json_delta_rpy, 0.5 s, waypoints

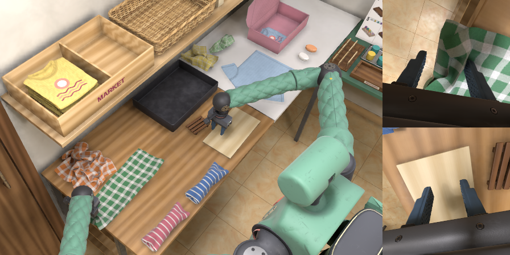R 639 -288 917, 0 0 -100, 100 9 0, 43. L 767 410 814, 0 -1 -100, 28 -96 1, 60. Base. Camera -25 700 2474, 39 -46 -80, -73 -68 4

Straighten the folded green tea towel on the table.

{"right": {"position": {"x": -0.2, "y": -0.4, "z": 0.0}, "rotation": {"roll": -0.1, "pitch": 0.2, "yaw": 0.8}}, "left": {"position": {"x": -1.2, "y": 6.7, "z": -1.5}, "rotation": {"roll": 0.5, "pitch": 0.3, "yaw": 0.1}}}
